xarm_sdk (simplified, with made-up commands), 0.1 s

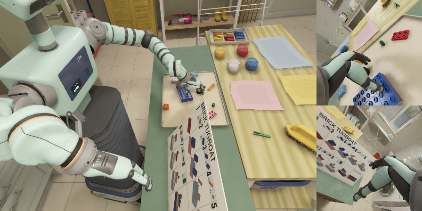R 427 -363 353, 0 0 -100, 100 0 0, 81, tips 13 -10 103, 18 89 104, 3 90 105. L 532 235 39, 0 0 -100, -93 -36 1, 74, tips 13 4 104, 20 -82 106, 5 -82 105. Base. Camera 570 -483 748, -23 64 -74, 97 22 -11
right.set_servo_cartesian([427.0, -362.8, 352.7, -179.8, -0.1, 90.0])
right.set_gripper_position(850)
right.move_thumb(12.6, -10.3, 103.3)
right.move_index(17.8, 89.0, 104.3)
right.move_middle(3.4, 89.6, 105.3)
left.set_servo_cartesian([532.0, 235.0, 39.1, 179.7, 0.0, -68.9])
left.set_gripper_position(778)
left.move_thumb(13.2, 4.5, 104.2)
left.move_index(19.8, -82.0, 105.6)
left.move_middle(4.9, -81.8, 105.2)
base.move(0.0, 0.0, 0.0)

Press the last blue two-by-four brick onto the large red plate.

right.set_servo_cartesian([428.3, -362.8, 352.2, -179.6, -0.1, 90.0])
left.set_servo_cartesian([530.5, 234.9, 23.1, 180.0, 0.2, -69.0])
left.set_gripper_position(760)
left.move_thumb(12.2, 2.5, 104.2)
left.move_index(19.9, -81.9, 105.7)
left.move_middle(4.9, -82.0, 105.2)
base.move(0.0, 0.1, 0.0)
